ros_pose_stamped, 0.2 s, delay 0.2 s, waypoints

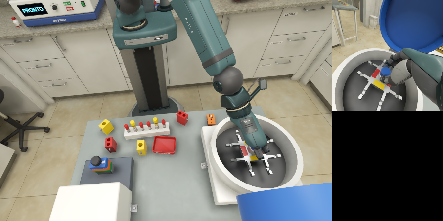R 713 339 163, 1 38 -93, 100 -2 0, 25, tips 13 28 124, 25 67 126, 6 68 125. Base. Camera 900 64 669, -60 2 -80, 15 99 -8
pose: {position: {x: 0.7134, y: 0.3389, z: 0.1627}, orientation: {x: -0.702, y: -0.686, z: -0.138, w: 0.132}}
gripper: {position: 0.0248}
thumb: {thumb_x: 0.0128, thumb_y: 0.0277, thumb_z: 0.1240}
index: {index_x: 0.0248, index_y: 0.0670, index_z: 0.1260}
middle: {middle_x: 0.0063, middle_y: 0.0681, middle_z: 0.1253}
base: {forward: 0.0000, left: 0.0000, turn_left: 0.000}

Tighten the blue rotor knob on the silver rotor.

pose: {position: {x: 0.7134, y: 0.3367, z: 0.1644}, orientation: {x: -0.703, y: -0.685, z: -0.138, w: 0.132}}
gripper: {position: 0.0447}
thumb: {thumb_x: 0.0146, thumb_y: 0.0170, thumb_z: 0.1240}
index: {index_x: 0.0240, index_y: 0.0781, index_z: 0.1251}
middle: {middle_x: 0.0063, middle_y: 0.0777, middle_z: 0.1243}
base: {forward: -0.0001, left: 0.0000, turn_left: 0.000}
